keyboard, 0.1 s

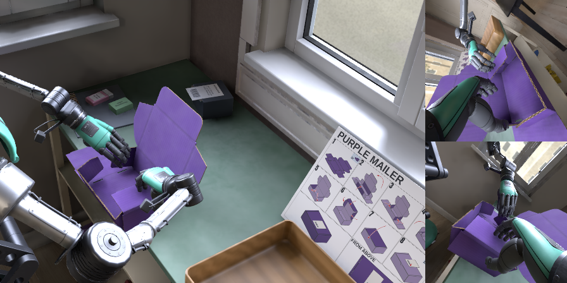R -122 1053 1075, -19 94 27, -57 -33 75, 53, tips 15 13 124, 21 81 125, 4 82 125, -13 81 122, -27 83 109. L -241 1038 1217, 37 89 28, -74 10 67, 70, tips 15 -4 125, 21 -90 126, 5 -89 125, -13 -90 122, -27 -91 108. Base. Camera 1141, 3 62 78, 100 -5 0

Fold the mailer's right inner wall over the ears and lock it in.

R> x15 L> a4 r4 s5 k2 q3 l1
